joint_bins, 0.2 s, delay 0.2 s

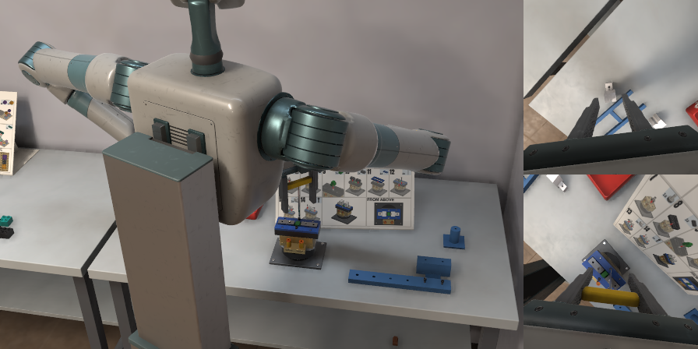R joints 63 14 -91 119 -117 96 40, 402 21 1017, 1 0 -100, 89 -45 1, 79. L joints 64 85 -126 134 36 -52 -33, 230 437 914, 0 0 -100, 98 -21 0, 52. Torso joints 930. Base. Camera -837 -801 2019, 68 52 -52, 59 -81 -4

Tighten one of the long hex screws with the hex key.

139 127 116 128 132 116 43 138 128 128 128 128 128 128 128 103 128 128 128 128
